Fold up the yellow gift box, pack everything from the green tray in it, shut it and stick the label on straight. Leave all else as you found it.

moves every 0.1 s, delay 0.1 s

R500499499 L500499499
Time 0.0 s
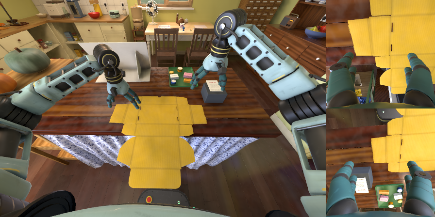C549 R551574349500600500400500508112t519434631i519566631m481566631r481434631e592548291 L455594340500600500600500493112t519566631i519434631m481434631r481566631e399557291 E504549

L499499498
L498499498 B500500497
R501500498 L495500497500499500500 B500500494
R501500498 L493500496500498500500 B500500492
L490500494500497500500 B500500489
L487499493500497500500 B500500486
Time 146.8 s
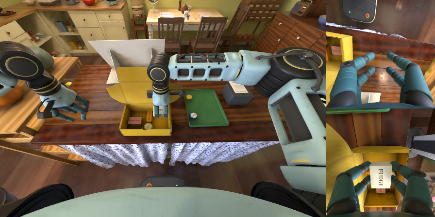C553 R500602322501600500500500400039t519473630i519528631m481528631r481472631e573539302 L419588308498600500401498483025t519521631i519479631m481479631r481521631e375550249 E499554

R502552499e494522503
R501547499
R501537498t500509498i500485496m500484496r500515496
R501522499t500503499i500495499m500495499r500505499
R502511499t500499500i500501500m500501500r500499500
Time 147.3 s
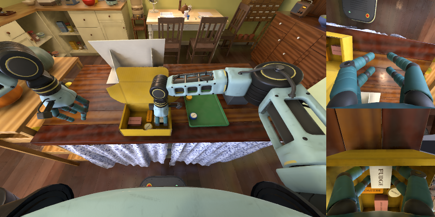C553 R500622322501600499500499400039t519473630i519528631m481528631r481472631e571548303 L419588308498600500401498483025t519521631i519479631m481479631r481521631e375550249 E499554

Rt500497500i500503500m500503500r500497500
Rt500495500i500505500m500505500r500495500
hold
Ri500503500r500496500
Rr500498500
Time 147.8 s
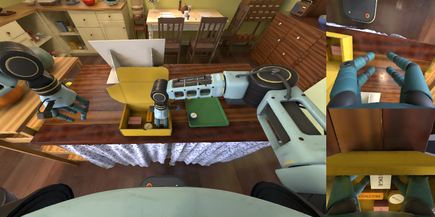C553 R500625322501600500500500400049t519468630i519533631m481532631r481468631e571549304 L419588308498600500401498483025t519521631i519479631m481479631r481521631e375550249 E499554

R501497499
R501484499t500499501m500501500
R500468499
R501448499
R506437498t500501500m500499500r500501500e509471496
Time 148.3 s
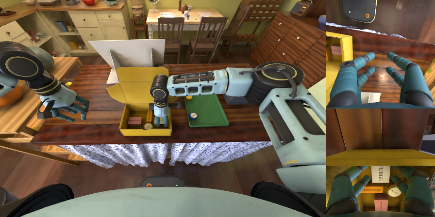C553 R500618322501600500500500400052t519466631i519534631m481534631r481466631e572547303 L419588308498600500401498483025t519521631i519479631m481479631r481521631e375550249 E499554

R527443495500501500500t500504499i500494499m500493499r500507499e527473491
R551457492t500504500i500497500m500496500r500503500e549479483
R574475490499502500500t500505499i500492499m500492499r500508499e565489474
R585488492499502500500t500500501i500500501m500500501r500501500e571497465
R586499506499502499500t500500501m500501500r500499500e563505463
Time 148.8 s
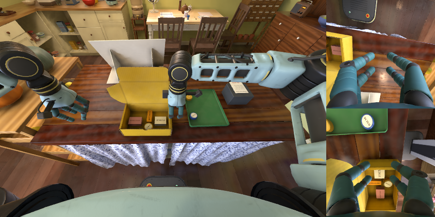C553 R518598320500600501499501400042t519470631i519529630m481528631r481472631e588537298 L419588308498600500401498483025t519521631i519479631m481479631r481521631e376550249 E499554

R578509522499502499500t500499501i500502501e547510468
R559529530
R539545528499502499500m500501500
R520539518
R509521508
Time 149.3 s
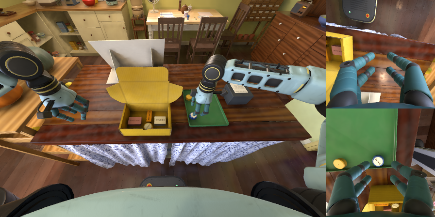C553 R545608329500600499496499400044t519470632i519530631m481530631r481470631e607542286 L419588309498600500401498483025t519521631i519479631m481479631r481521631e375550249 E499554

R503507501501500499500
hold
hold
R501512499t500499499i500501500m500501500r500499500
R502525500
